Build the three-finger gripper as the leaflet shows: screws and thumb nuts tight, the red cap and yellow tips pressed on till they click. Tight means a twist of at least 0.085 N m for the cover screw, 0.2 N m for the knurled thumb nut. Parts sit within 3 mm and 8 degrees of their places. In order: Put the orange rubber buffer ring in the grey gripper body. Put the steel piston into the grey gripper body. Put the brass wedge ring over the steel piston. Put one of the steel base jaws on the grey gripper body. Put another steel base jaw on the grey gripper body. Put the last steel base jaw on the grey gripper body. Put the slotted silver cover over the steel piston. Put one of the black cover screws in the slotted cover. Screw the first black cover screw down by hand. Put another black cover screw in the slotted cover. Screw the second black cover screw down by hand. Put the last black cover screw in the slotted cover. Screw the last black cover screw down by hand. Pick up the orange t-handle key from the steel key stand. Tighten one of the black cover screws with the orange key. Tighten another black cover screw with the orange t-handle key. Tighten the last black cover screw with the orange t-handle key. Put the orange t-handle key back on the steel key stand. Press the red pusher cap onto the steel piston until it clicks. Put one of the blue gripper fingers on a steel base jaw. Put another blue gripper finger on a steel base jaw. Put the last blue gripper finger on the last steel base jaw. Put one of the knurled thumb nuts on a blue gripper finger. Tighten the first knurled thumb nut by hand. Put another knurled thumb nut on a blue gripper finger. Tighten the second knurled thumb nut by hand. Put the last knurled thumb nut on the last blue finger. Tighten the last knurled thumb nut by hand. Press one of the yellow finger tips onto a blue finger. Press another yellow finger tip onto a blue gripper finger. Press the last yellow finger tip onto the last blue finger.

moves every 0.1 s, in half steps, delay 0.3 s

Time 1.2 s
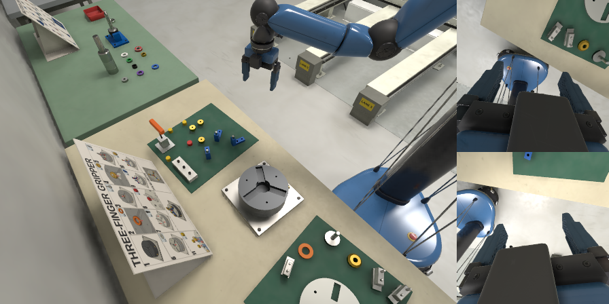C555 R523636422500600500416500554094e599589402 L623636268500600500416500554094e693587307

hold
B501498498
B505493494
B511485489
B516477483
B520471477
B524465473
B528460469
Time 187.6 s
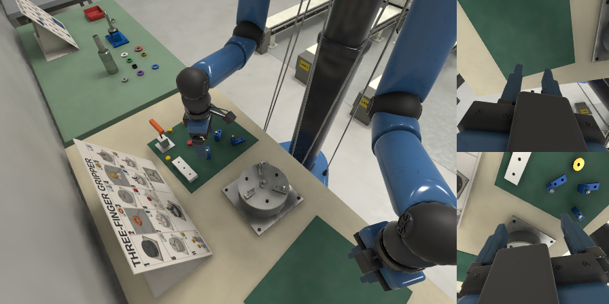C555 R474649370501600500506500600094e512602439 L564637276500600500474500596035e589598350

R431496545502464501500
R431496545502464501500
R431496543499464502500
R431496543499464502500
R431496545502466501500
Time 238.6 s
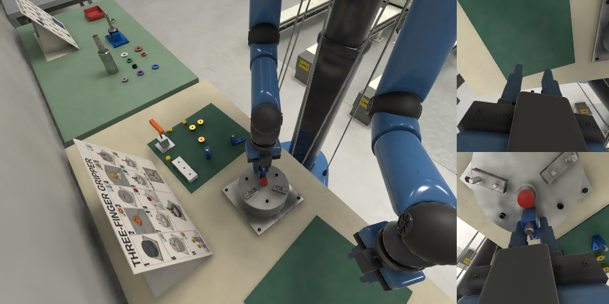C555 R521666353500600499401500487031e525601434 L564637276500600500474500596035e589598350

hold
R499486502
R496464505
R477456517500500500509
R449468537500498500500
R428486553
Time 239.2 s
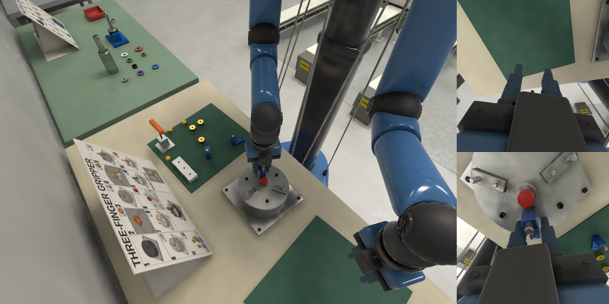C555 R520664354500600499401500487027e525602434 L564637276500600500474500596035e589598350

R417504559503496499500
R414516561502496501500
R413518560500496500500
R415518559500496500500
R415518559501496503500
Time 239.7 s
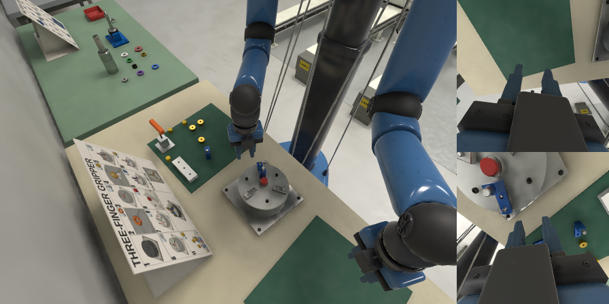C555 R506659364501600499401501485036e522604442 L564637276500600500474500596035e589598350

R417520559501496503500
R420524556
R438530542501498503500
R466536524501498503500
R486534510
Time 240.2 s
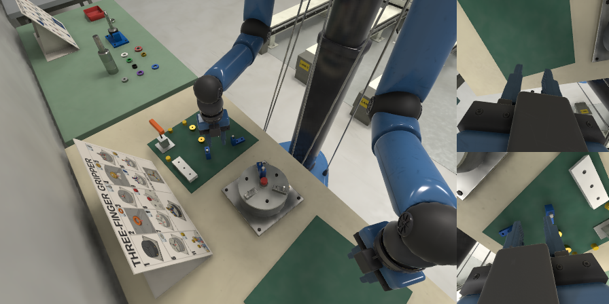C555 R482664381501600499402501481036e520605451 L564637276500600500474500596035e589598350

R495524502
R500512500
R501504498
hold
R500500500
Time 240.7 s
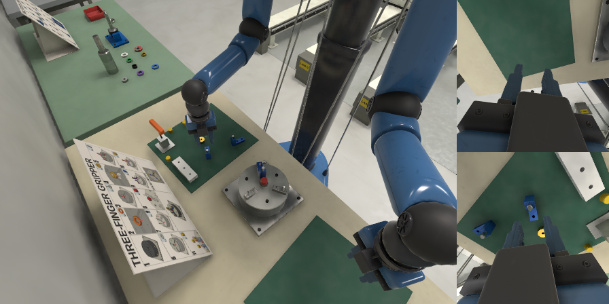C555 R473673387500600500402500480036e519605452 L564637276500600500474500596035e589598350

hold
R502510501
R501528503
R501540503
R500546500
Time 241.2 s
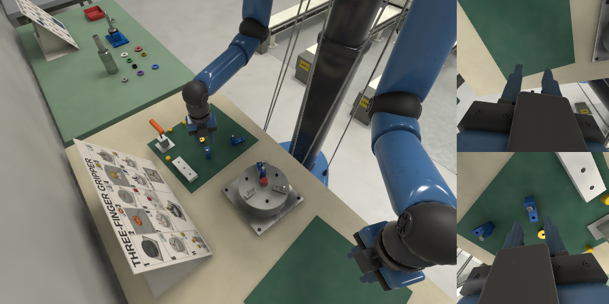C555 R473674387500600500402500480036e519605452 L564637276500600500474500596035e589598350

R500544500
R500538500
R500526500
R500512500
R500504500
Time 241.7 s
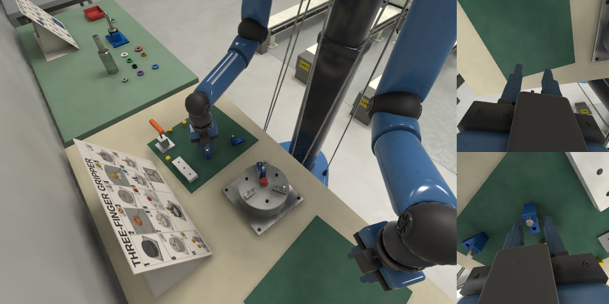C555 R473685387500600500402500480036e518605450 L564637276500600500474500596035e589598350

R500504500
hold
hold
R500500500500500500476
hold
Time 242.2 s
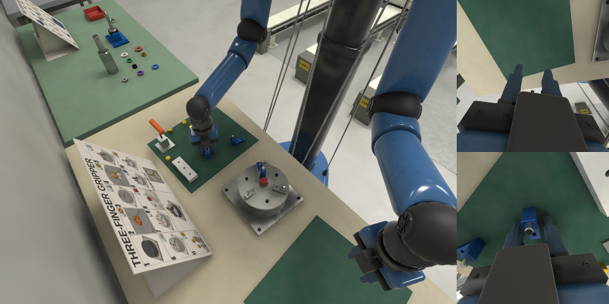C555 R473688387500600500402500480036e517605449 L564637276500600500474500596035e589598350

hold
hold
hold
hold
hold
hold
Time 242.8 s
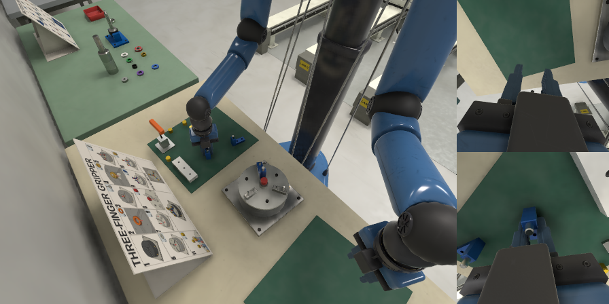C555 R473688387500600500402500480017e517605449 L564637276500600500474500596035e589598350

R499494502
R499490502500494500500
R500492500500466500500
R502498501500438500500
R500498500500424500500
R500498500500422500500
R500500500500422500500
R503498497500426500500
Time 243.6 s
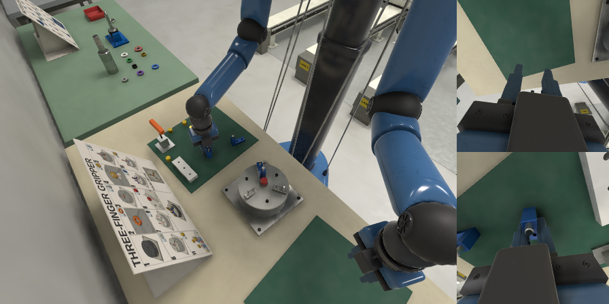C555 R473687387500600500410500456017e517605450 L564637276500600500474500596035e589598350

R509490486498448499500
R520480473498468499500
R532470458500474500500
R538464448500470500500
R542462443500466500500
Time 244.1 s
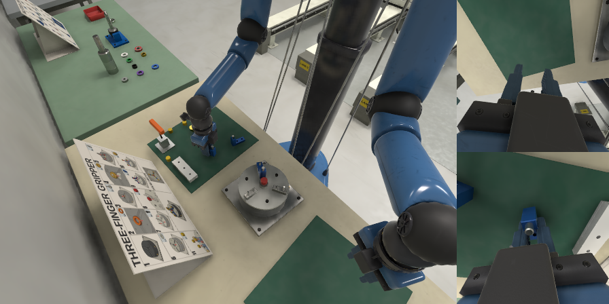C555 R474686386500600500457500410017e517605449 L564637276500600500474500596035e589598350

R542460441500464500500
R542460441500464500500
R544460442498466499500
R544460442499466497500
R542460441500464500500
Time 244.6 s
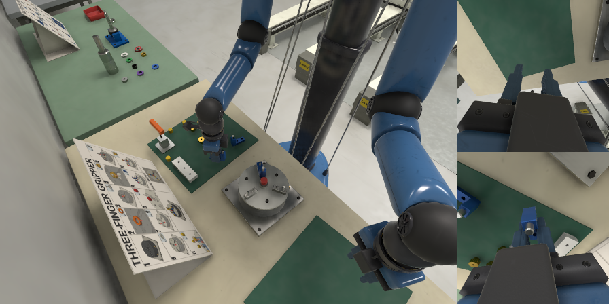C555 R485677372500600500486500401017e517604443 L564637276500600500474500596035e589598350

R544460442500464500500
R544460442500466500500
R542460441500466500500
R542460441501464498500
R542458441501464498500
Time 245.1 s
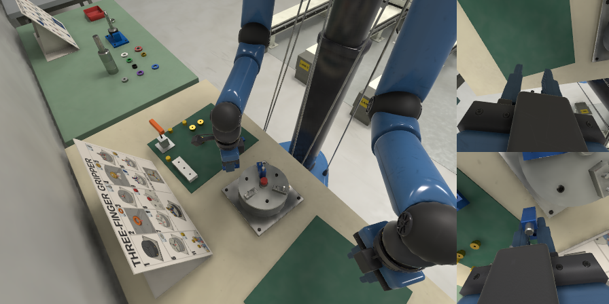C555 R497666355500600500520500402017e518600432 L564637276500600500474500596035e589598350

R541462445498466499500
R535484455498472499500
R525508466500480500500
R512518483500490500500
R504518495
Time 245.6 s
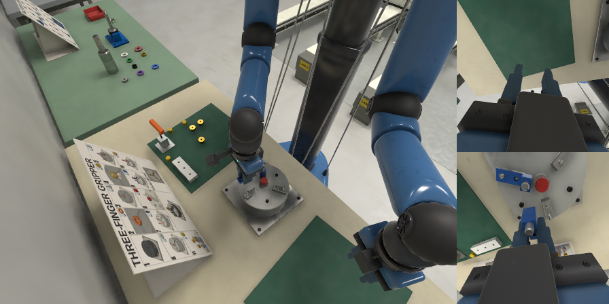C555 R508655339500600500552500414017e520594418 L564637276500600500474500596035e589598350

R500512500
R500506500
R500502500
hold
R500500500
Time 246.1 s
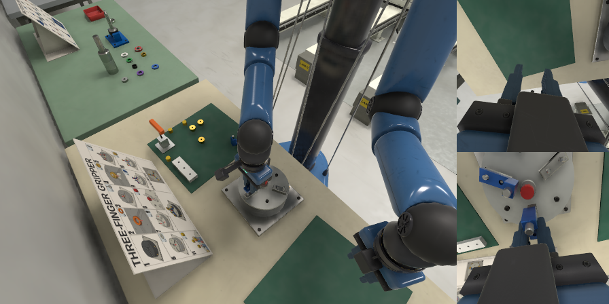C555 R512659334500600500560500420017e521591413 L564637276500600500474500596035e589598350

hold
hold
hold
R500508500500498500500
R500516500
R500514500
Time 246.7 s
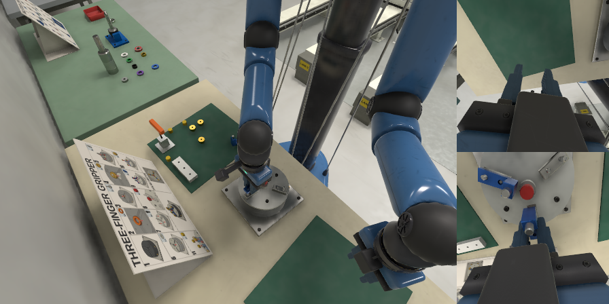C555 R512659334500600500560500420017e521591413 L564637276500600500474500596035e589598350

R500510500
R500512500
R499518502
R499518502
R500514500
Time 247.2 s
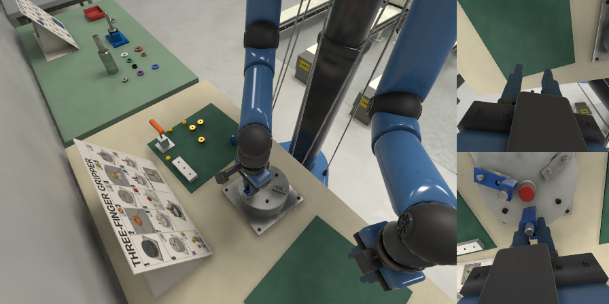C555 R512663334500600500560500420017e521590412 L564637276500600500474500596035e589598350

R500510500
hold
hold
hold
hold
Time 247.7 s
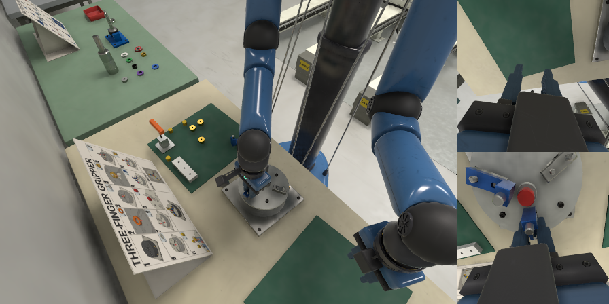C555 R512666334500600500560500420017e521590411 L564637276500600500474500596035e589598350

R499500502500500500514
R499500502500500500510
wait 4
R500486500
R500464500
R501438503
